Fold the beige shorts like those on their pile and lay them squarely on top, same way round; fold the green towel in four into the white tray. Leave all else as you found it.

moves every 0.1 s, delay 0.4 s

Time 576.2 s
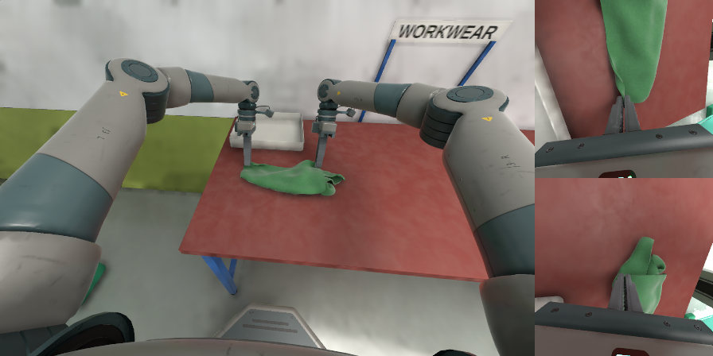C547 R552624379496593463492463407003e596545330 L481627385496593463491463408004e435539344 E505547

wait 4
R500496496501500499500 L499490498
R499493494 L499482497502500500500
R499487493503501499500 L499477496503500500500
R499482493504501499500 L499477494504500499500
R500477493504500499500 L499476494504500499500e491481495
R500475493504500500500 L499475493504500499500e491479494
R499473493504500500500 L499474492504500500500
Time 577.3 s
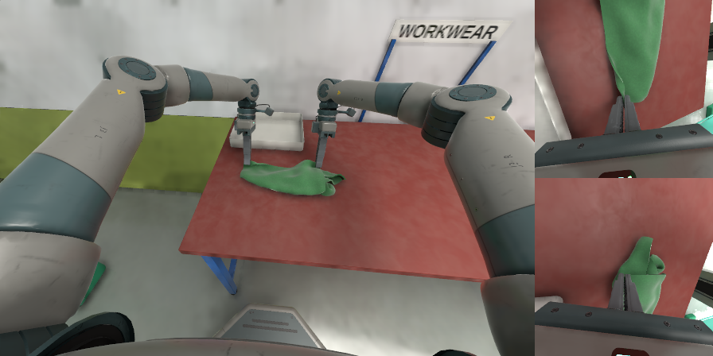C547 R552623378497593464492464407003e597543329 L481623385496593464491464407004e433535343 E505547

R499473492504500500500 L498472491504500500500
R499471491505500500500 L499471491504500499500
R499469490505500500500e509479492 L499469490505500499500
R499467489505500499500e509477490 L499468490505499499500
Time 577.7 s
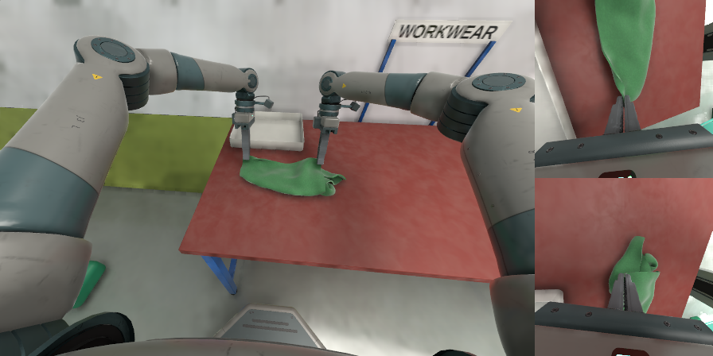C547 R552615376498595469491469405003e602537327 L481615383497595469491469405004e428526341 E505547

R499466489505500499500e508477490 L499466489505500500500
R499466488505500499500e507478490 L498465489505500500500
R499465488505500500500 L498465488505500499500e490474487
R498464487505500500500 L499464487505500499500
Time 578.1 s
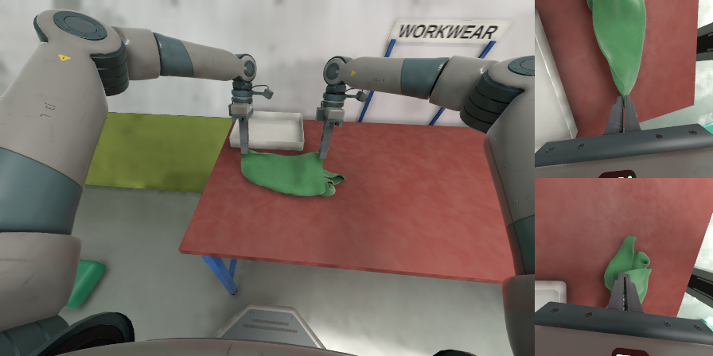C547 R552605374498597475491475404003e606529323 L481605380498597475491475404004e423518337 E505547

R498463487505500500500 L499463487505500499500
R498463486505500499500 L499463486505500500500
R498463485505500499500 L498463485505500500500
R498462485505500499500 L498462485504500500500e492477483
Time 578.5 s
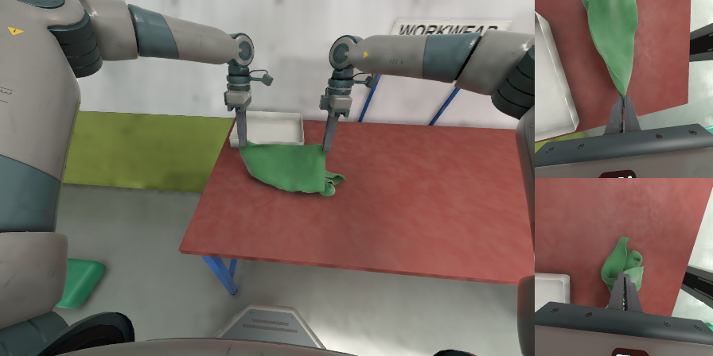C547 R551594370499598481491481402003e610520319 L480593377498598481491481402004e419508332 E505547

R499462484504500500500 L498461484504500499500e493476483
R499461483504500500500 L498461483504500499500
R498461483504500500500 L499462483504500500500
R497461483504500500500 L498462483504500500500
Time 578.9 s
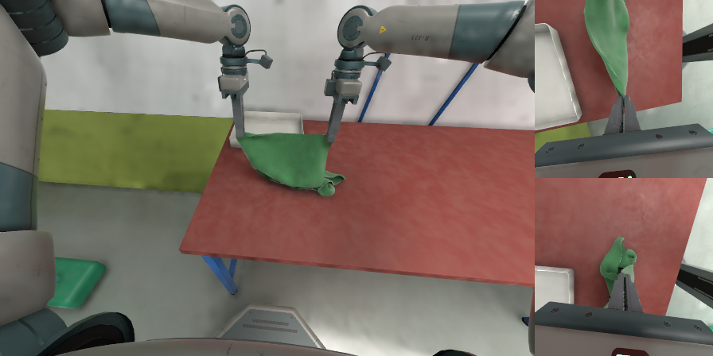C547 R551581365499599488491488401003e613513314 L480581372499599487491487401004e414500327 E505547

R498462483504500499500e501479486 L498462483504500500500e494480482
R498462483504500499500e500478485 L498461483504500500500
R498462482504500499500 L498461482504500500500
R498462482504500500500 L498462483504500500500
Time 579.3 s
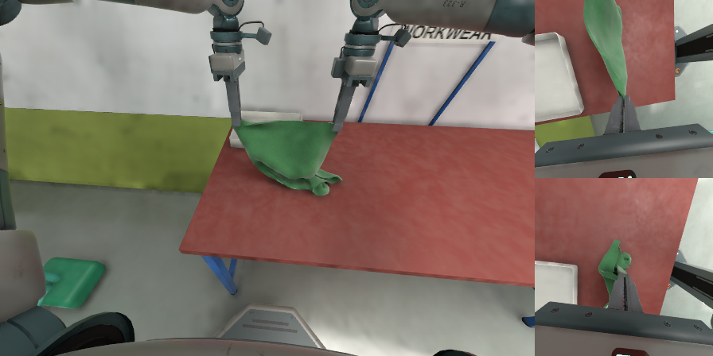C547 R550568360499600493491493401003e615505309 L480568367499600492491492401004e411492320 E505547

R498463483504500500500 L498463483504500499500
R498463484503500500500 L499464484504500499500e497484482
R498463484503500499500 L499463484504500500500
R498464484504500499500 L498464484504500500500
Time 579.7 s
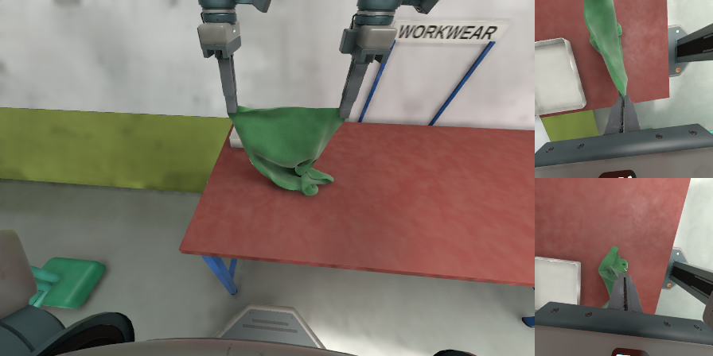C547 R550554354500600498490498400003e616497303 L479554361500600497491497400004e409484313 E505547

R499465484504500499500e497482486 L498465484504500500500
R498466485503500500500e497482486 L498466485503500500500
R498467485503500500500 L499467485503500500500
R498469486503500500500 L499468486503500500500
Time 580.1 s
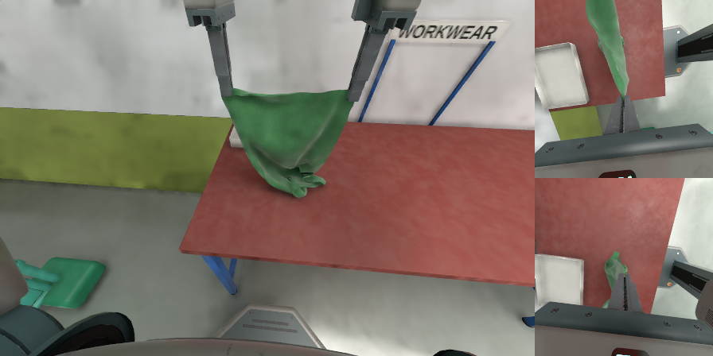C547 R549541349501600502490502400003e616491298 L479541356500600502491502400004e407478306 E505547

R499470486503500499500 L499470486503500500500e500489485
R499471487503500499500 L498471487503500500500e501489485
R498472487503500499500 L499472487503500500500
R498474487503500500500 L499474488503500500500
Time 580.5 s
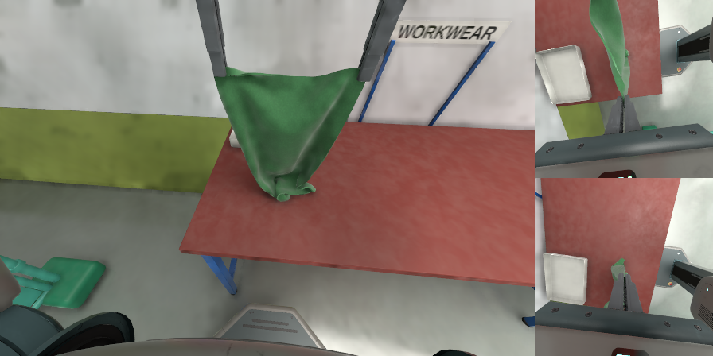C547 R549530344501600506490506401003e615485293 L478530351501600506491506401004e407474301 E505547

R499475488 L499476488503500500500
R499477489502500500500e495486487 L499477489
R499479490502500500500e493482482 L499479490502500500500
R499481491e494484483 L499481491502500499500
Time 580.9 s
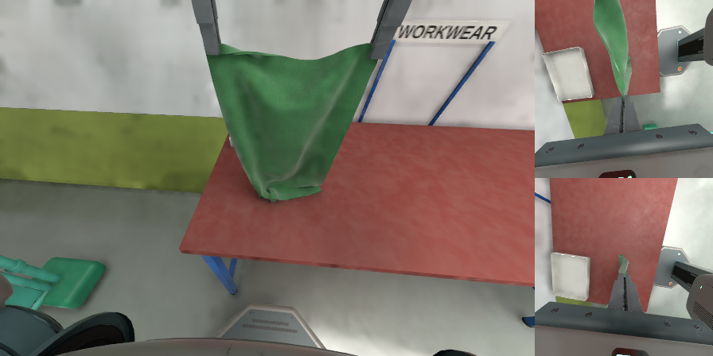C547 R548520340502599510491510401003e614481289 L478519347501600510491510401004e407470296 E505547

R499483491502500500500 L499483491
R499489494 L499488494
hold
R500498499
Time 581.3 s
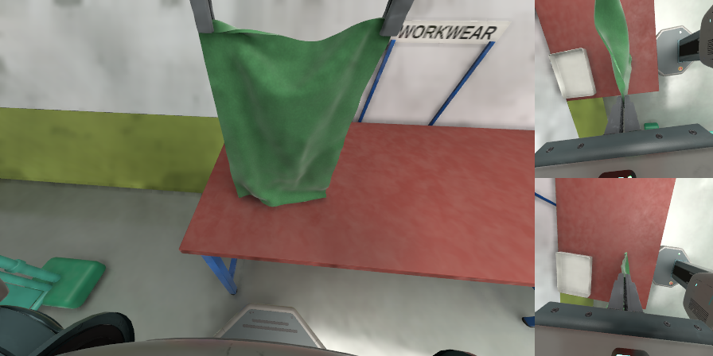C547 R548512337502599512491512401003e612475283 L477512343501599512491512401004e407468292 E505547

hold
L500499498501500500500
L499499498
hold
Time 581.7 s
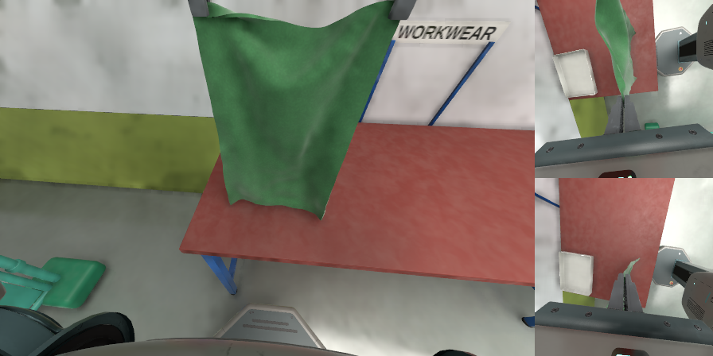C547 R548509335502599513490514401003e612474282 L477508342501599513491513401004e407467291 E505547

hold
hold
hold
hold
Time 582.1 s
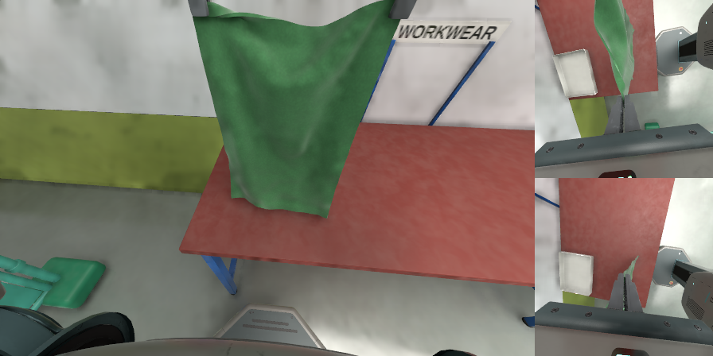C547 R548509335502599513490513401003e612474282 L477508342501599514491514401004e407467291 E505547

hold
hold
hold
hold
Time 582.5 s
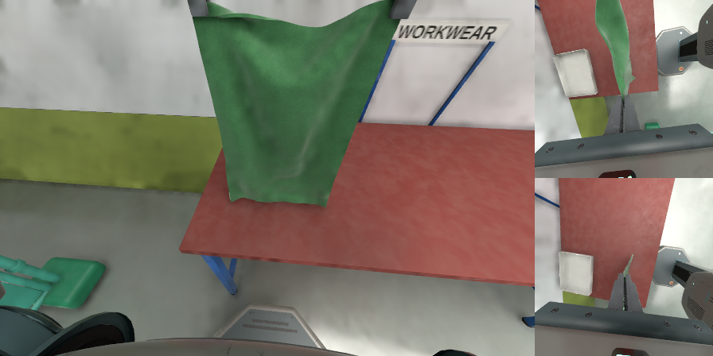C547 R548509335502599513490513401003e612474282 L477508342501599514491514401004e407467291 E505547

hold
hold
hold
hold
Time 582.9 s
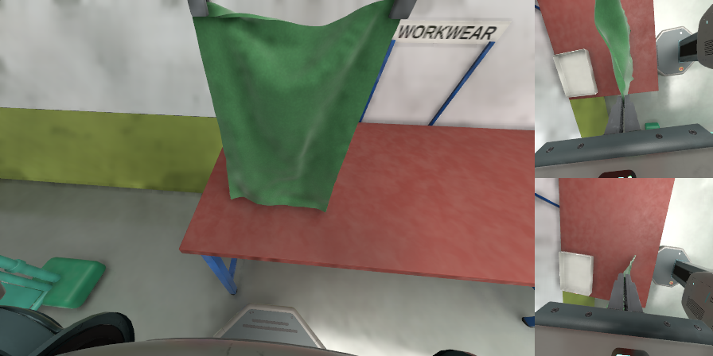C547 R548509335502599513490513401003e612474282 L477508342501599514491514401004e407467291 E505547

hold
hold
hold
hold
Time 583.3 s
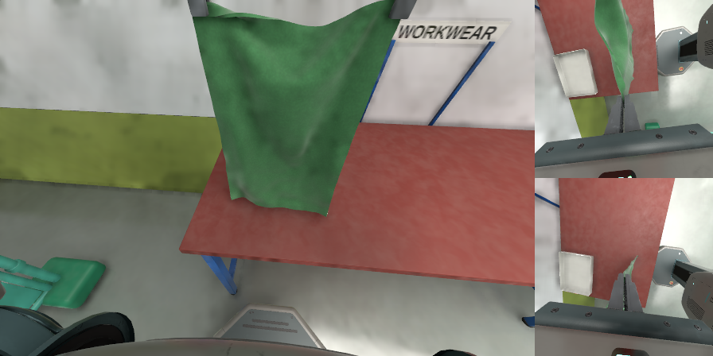C547 R548509335502599513490513401003e612474282 L477508342501599514491514401004e407467291 E505547

hold
hold
hold
hold
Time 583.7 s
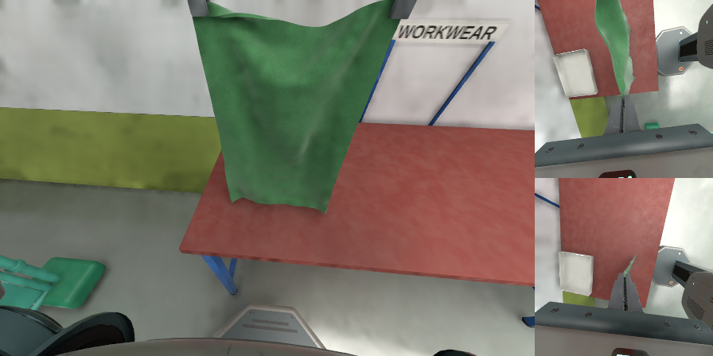C547 R548509335502599513490513401003e612474282 L477508342501599514491514401004e407467291 E505547

hold
hold
hold
hold
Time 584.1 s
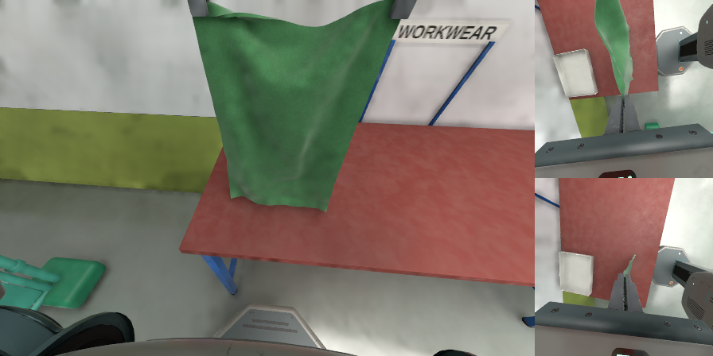C547 R548509335502599513490513401003e612474282 L477508342501599514491514401004e407467291 E505547

hold
hold
hold
hold
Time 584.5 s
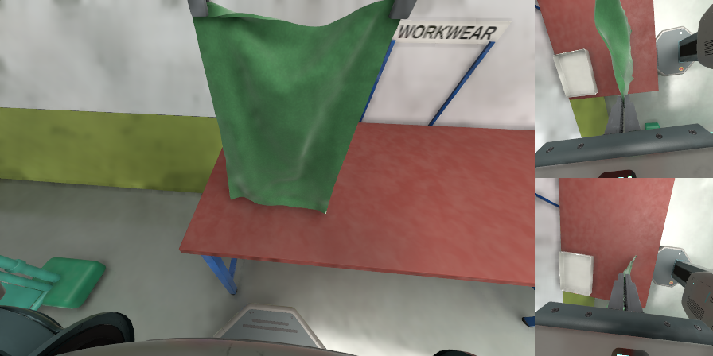C547 R548509335502599513490513401003e612474282 L477508342501599514491514401004e407467291 E505547

hold
hold
hold
hold
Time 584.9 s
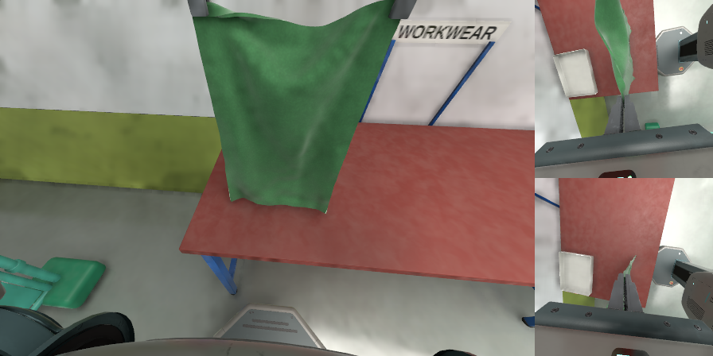C547 R548509335502599513490513401003e612474282 L477508342501599514491514401004e407467291 E505547

hold
hold
hold
hold
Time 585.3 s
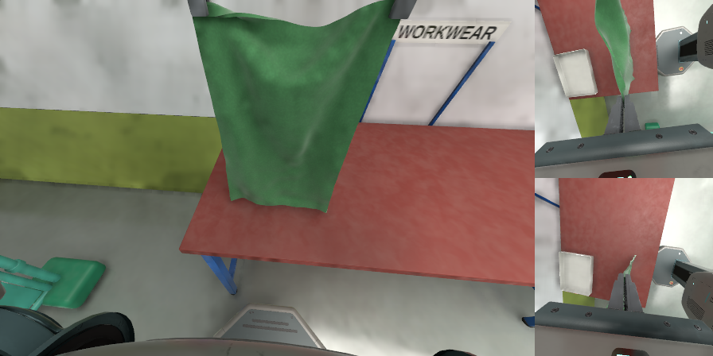C547 R548509335502599513490513401003e612474282 L477508342501599514491514401004e407467291 E505547

hold
hold
hold
R499499494 L499499493
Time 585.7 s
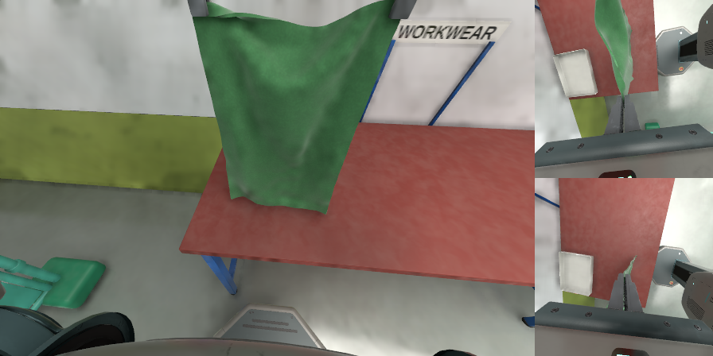C547 R548509335502599513490513401003e612474282 L477508342501599514491514401004e407467291 E505547

R499499489501499500500 L498500488500500500500e498497495
R499498484500499500500 L498500484
R500498482 L497499482499500500500
R500499482 L497499482
R500500483499500500500 L497499483498500501500
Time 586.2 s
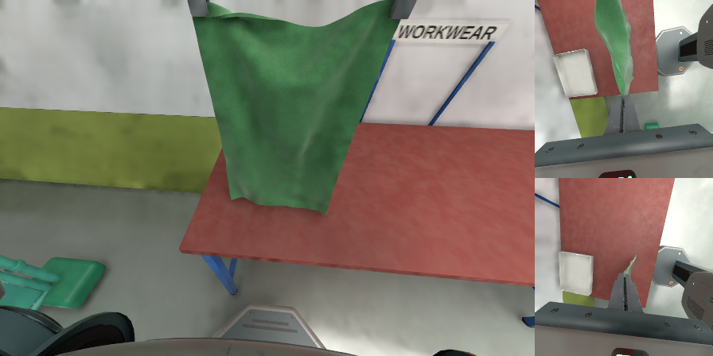C547 R548509334502599513491513401003e612474281 L477509341501599514491514401004e406467290 E505547

R499500484498500501500 L498500484
R500499486 L498499486
R500500489 L498499489499500500500
R500500492499500500500 L499500493
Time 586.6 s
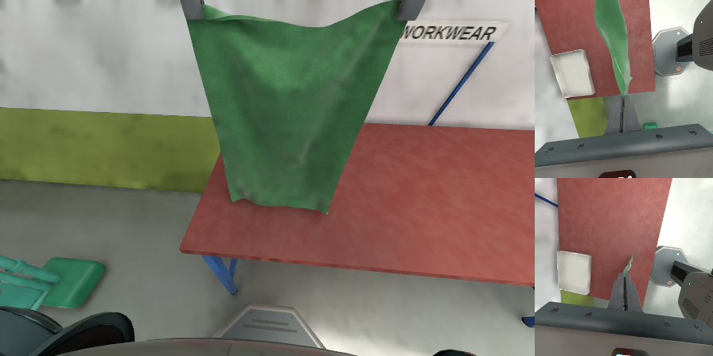C547 R548509329501599513491513401003e614474279 L476509335501599513491513401004e404466288 E505547

R499503496498500500500 L499504496498500500500e500501501
R499507499 L499508499e500501502
R500511501498500500500 L500511500
R501513501 L500512501499500500500
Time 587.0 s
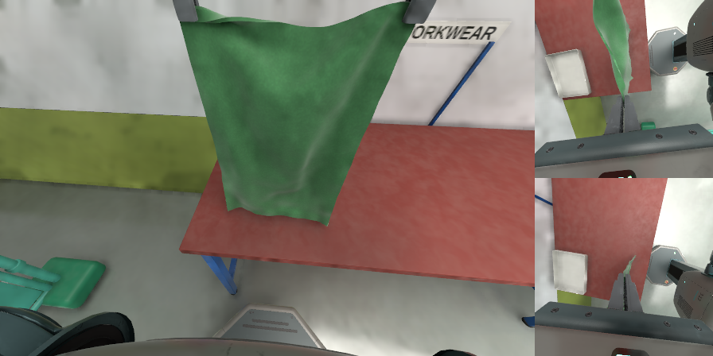C547 R547509325501599512491512401003e615474278 L475509331501599511491511401004e403466287 E505547

R501512504 L500512504
R501511509 L501511509
R501510516e498505509 L502510516
R502510523 L502510523
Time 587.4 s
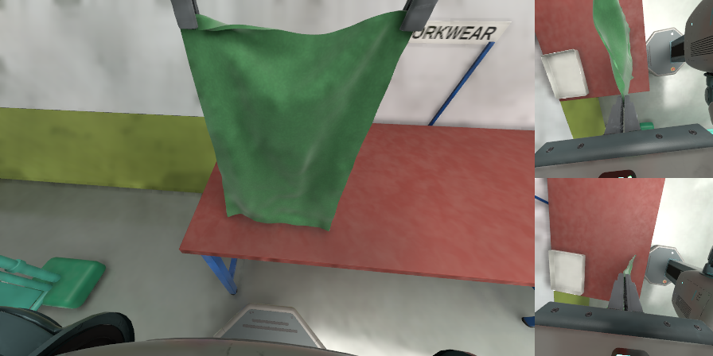C547 R547512325501600509491509401003e616475279 L475512331500600509491509401004e402467287 E505547

R503510528 L502510528e509506516
R503510529 L503511529
R502512529 L503513528
R502515527 L503515527
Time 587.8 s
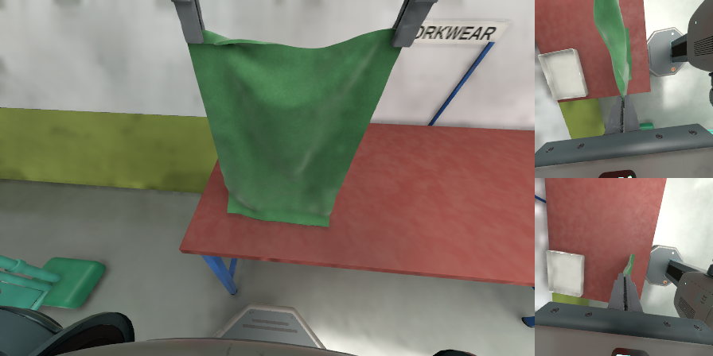C547 R548516329501600509491509401003e616477282 L476516335500600508491508401004e403469291 E505547

R502518527 L502517527
R503520527 L502520528e508510518
R503522528 L502522528e508510518
R503523528 L502523527e508512518
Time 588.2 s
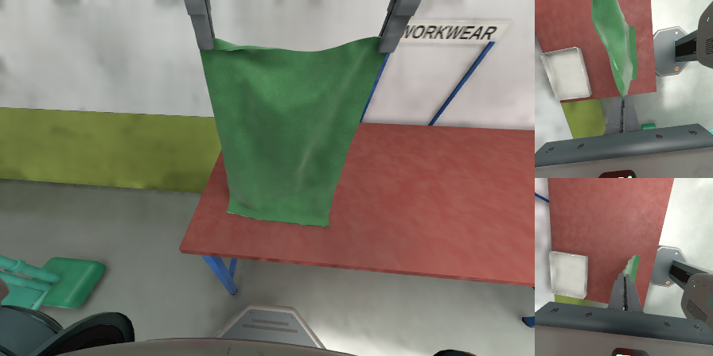C547 R549520339501600508491508401003e614480288 L477521345500600508491508401004e406471297 E505547

R503523527 L503523527e508513519
R502524527 L503524527e508514520
R502524527 L503524527e509514520
R502524527 L503524527e509515520
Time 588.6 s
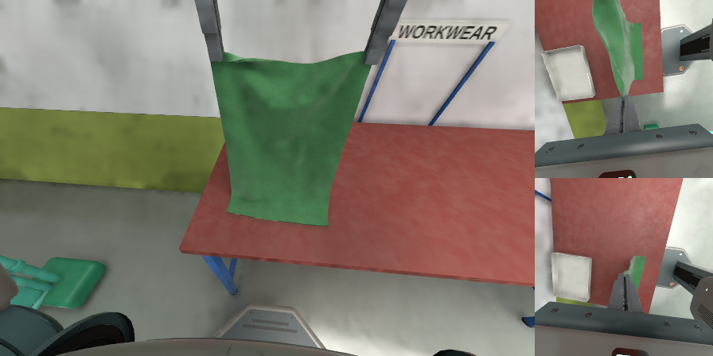C547 R550528349501600508491509401003e613484293 L478528356500600508491508401004e408475303 E505547

R502524527 L502525527e509516520
R503524527 L502524527e509516519
R503525526 L502525526e510516519
R502524525 L502524525e510516518
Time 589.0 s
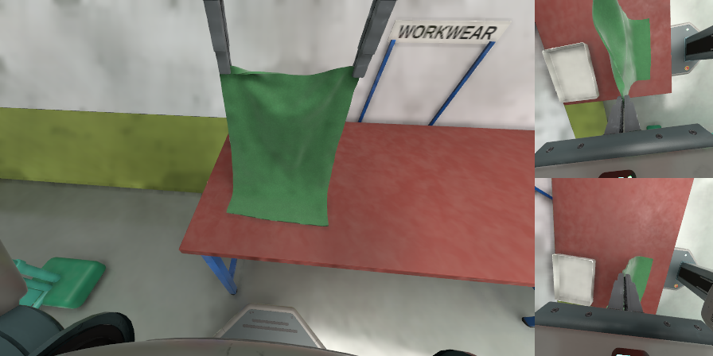C547 R551537359501600508491508401003e612489299 L479537366500600508491508401004e411480310 E505547

R502523524 L503523524e510516518
R502522523 L502523523e510516517
R502522523 L502522522
R502521521 L501521521
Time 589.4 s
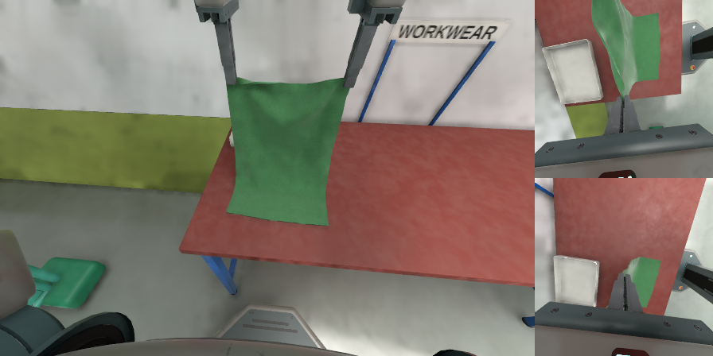C547 R551546369501600508491508401003e610494304 L479546375500600508491508401004e414485316 E505547

R502520520 L502520520
R502519519 L502519519
R501518518 L502518518
R502517517e490510511 L501517517
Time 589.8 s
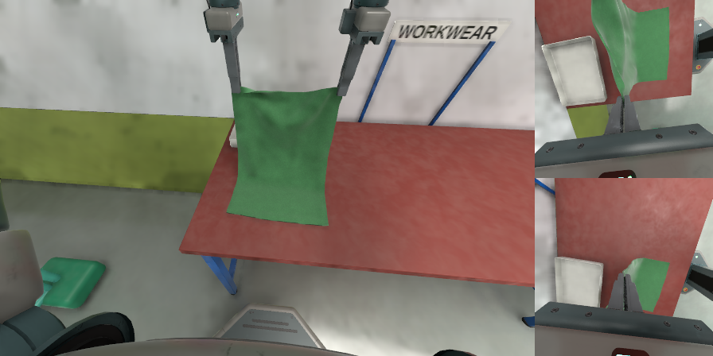C547 R552554377501600508491508401003e608499309 L480554384500600508491508401004e417490321 E505547

R502515516 L501516516
R502514515 L501515514e511511510
R501513513 L501513513
R501513512 L501512512
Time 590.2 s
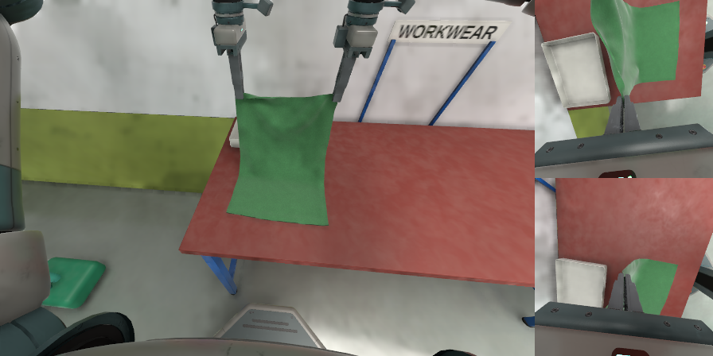C547 R553561384501600508491508401003e606503313 L481561391500600508491508401004e420495325 E505547

R501511511 L501511511
R501510509 L501510509
R500506505 L501506506
R500502502 L500502502
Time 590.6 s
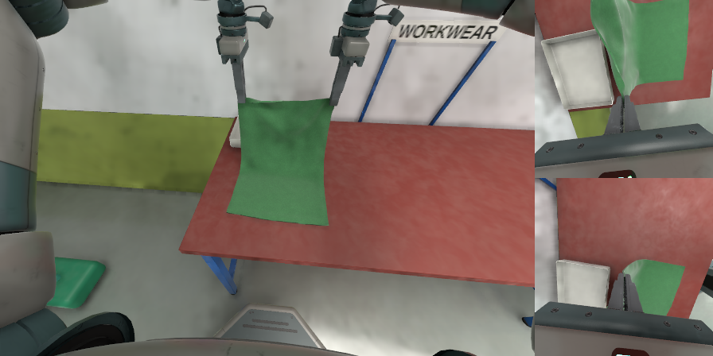C547 R553566390501600509491509401003e603506316 L481567396500600508491508401004e423498328 E505547

hold
hold
hold
hold
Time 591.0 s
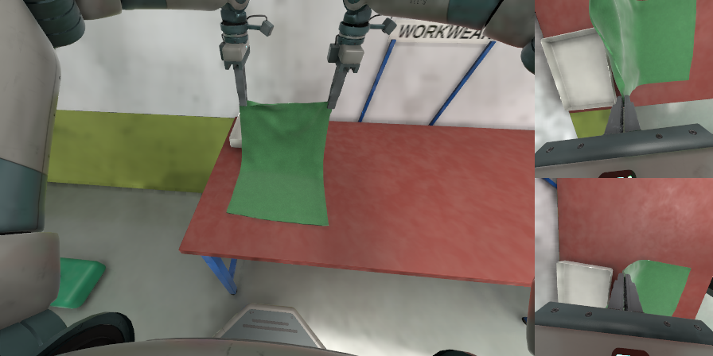C547 R554570393501600509491509401003e602508317 L482570400500600508491508401004e424501330 E505547

hold
hold
hold
hold
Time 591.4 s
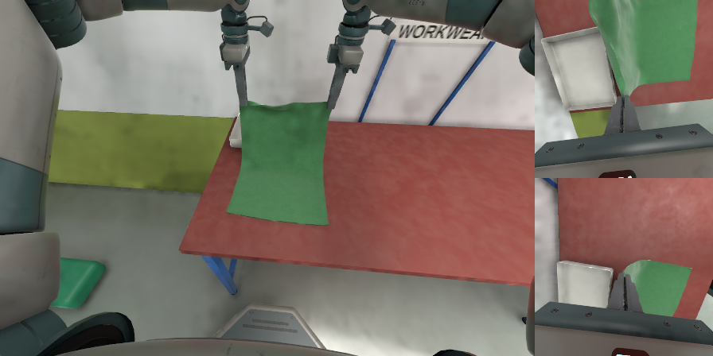C547 R554570394501600509491509401003e602508317 L482570400500600509491509401004e424501330 E505547

hold
hold
hold
hold
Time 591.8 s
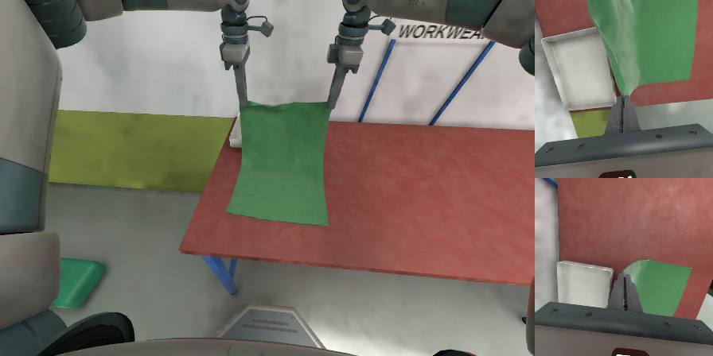C547 R554570393501600509491509401003e602508317 L482570400500600508491508401004e424501330 E505547

R499499493 L499500494
R499500488 L499500489
R499501483 L498501484
R499501481501500500500 L498501482
R498502480 L497502480501500499500e489495495
R497504479 L497503480e488494493
R498505477 L497504478
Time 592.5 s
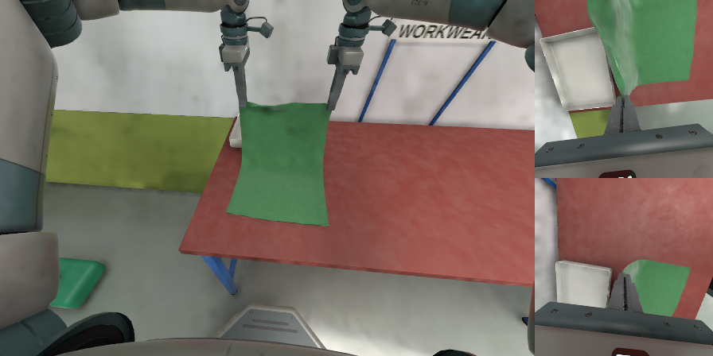C547 R553570390501600509491509401003e605507316 L481571397500600509491509401004e422500329 E505547

R498506476500500500500 L497505478
R498506475 L497506477501500500500
R497507475 L497508477
R497509475501500500500 L497510477501500500500
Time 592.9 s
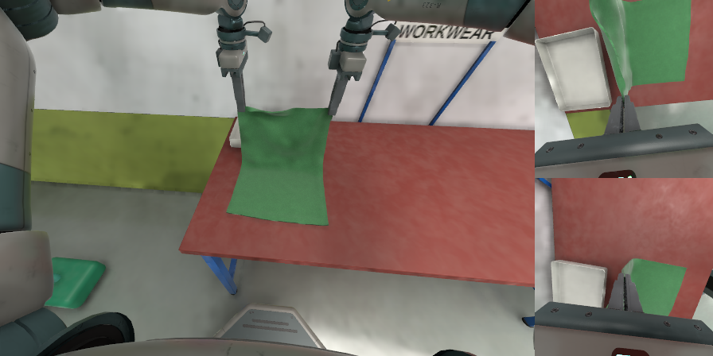C547 R553572384501599510491510401003e609506313 L480572390501600510491510401004e417497326 E505547

R498512475 L497511478501500500500
R498515475 L497513479e490499495
R498517476e509502495 L496516479502500500500e490499495
R497519476500500500500 L497519479e490501497
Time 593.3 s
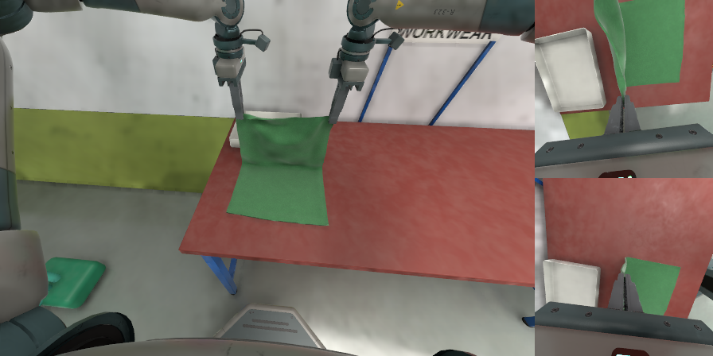C547 R552574375501599511491511401003e614506310 L479575383501599511491511401004e412496324 E505547

R497521476501500500500 L497522478502500499500e490503498
R497524476 L496524479502500499500e491504499
R498525476501500500500 L496525479
R498526476 L497525479502500500500
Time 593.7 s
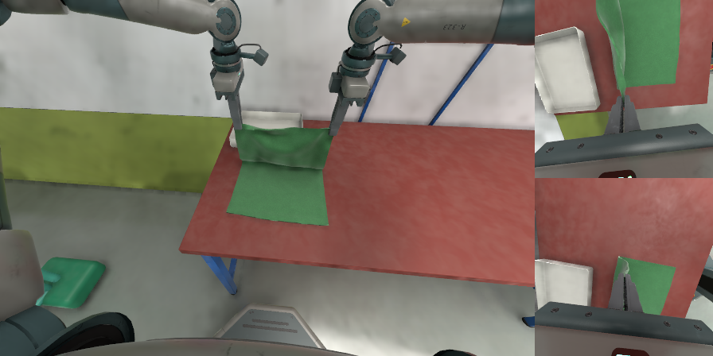C547 R551581367501599512491512401003e618506308 L478581376501599513491513401004e408495321 E505547

R498526476501500500500 L497525479502500500500
R498525476 L497525479502500500500
R497524475501500500500 L497524479e493511504
R497523474 L497524478502500499500e490517506
